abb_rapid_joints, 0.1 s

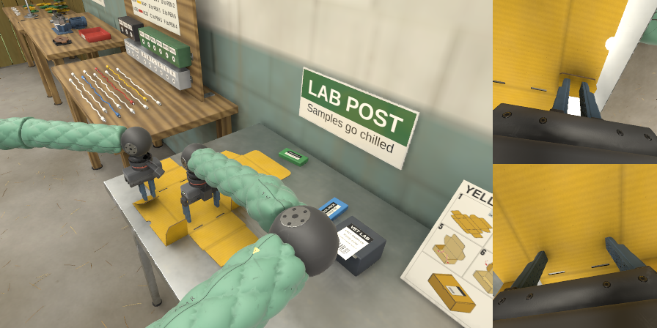R joints 102 15 -108 92 101 -75 -5, 769 112 15, 0 0 -100, 98 -18 0, 99. L joints 93 58 -92 117 91 -90 -43, 687 278 47, 0 1 -100, -98 21 0, 18. Torso joints 479. Base. Camera 244 -524 787, 62 53 -59, 64 -77 -1
T_ROB_R: MoveAbsJ [102.0,14.6,-107.8,91.9,101.1,-75.1,-5.4], vmax, fine, tool0;
T_ROB_R: g_MoveTo 99.4;
T_ROB_L: MoveAbsJ [92.9,58.0,-92.2,116.6,91.0,-89.8,-43.4], vmax, fine, tool0;
T_ROB_L: g_MoveTo 17.7;
Set_torso [479.5];
Set_base [0.0,0.0,0.0];

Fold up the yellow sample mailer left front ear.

T_ROB_R: MoveAbsJ [101.1,14.4,-108.3,91.7,100.6,-74.3,-5.0], vmax, fine, tool0;
T_ROB_R: g_MoveTo 100.0;
T_ROB_L: MoveAbsJ [91.7,57.8,-93.1,116.5,89.8,-88.2,-43.1], vmax, fine, tool0;
Set_torso [481.5];
Set_base [0.0,-0.1,0.0];
